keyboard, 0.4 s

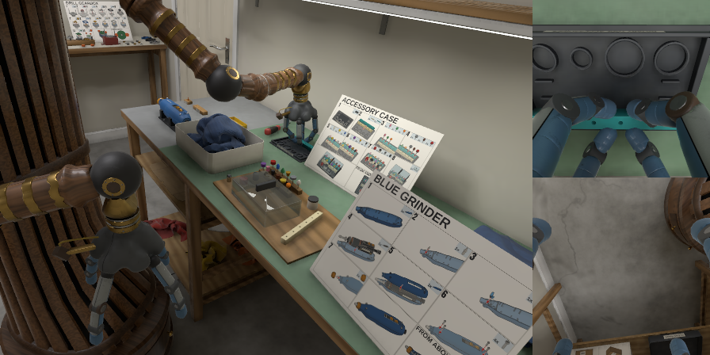R -231 606 542, 0 100 0, 34 0 94, 195, tips 0 -110 179, 109 0 179, 0 109 179, -109 0 179. L 193 631 1443, 12 99 8, -98 11 18, 25, tips 0 22 178, 22 1 178, -1 -22 178, -22 -1 178. Base. Camera 663, 4 50 87, 100 -7 0

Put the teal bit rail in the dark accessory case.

L> d1 w1 z3 thumb 1 9 4 index 10 7 5 middle -7 -9 4 ring -11 -8 5
